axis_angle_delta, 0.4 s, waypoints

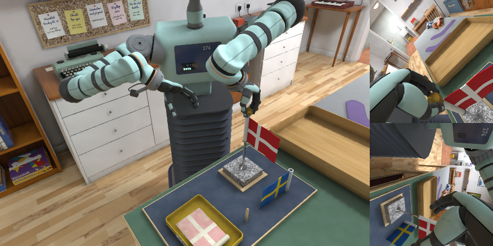R 419 -89 276, 57 39 -72, -61 79 -6, 70, tips 13 -2 105, 17 81 106, 3 81 105. L 471 98 279, -1 0 -100, 54 -84 0, 16, tips 15 -25 104, 21 -53 105, 5 -54 105. Base. Camera 1079 -129 689, -82 4 -57, 10 99 -6

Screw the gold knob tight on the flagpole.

right position: 0.0 0.0 0.0; rotation: -0.96 -0.24 -0.10 0.1; gripper: 7.0; thumb: 0.0 0.0 0.0; index: 0.0 0.0 0.0; middle: 0.0 0.0 0.0
left position: 0.0 0.0 0.0; rotation: 0.00 -0.01 -1.00 46.8; gripper: 0.1; thumb: -0.1 -2.8 -1.3; index: -0.3 1.3 -0.5; middle: 0.0 1.5 -0.7
base: 0.0 0.0 0.0
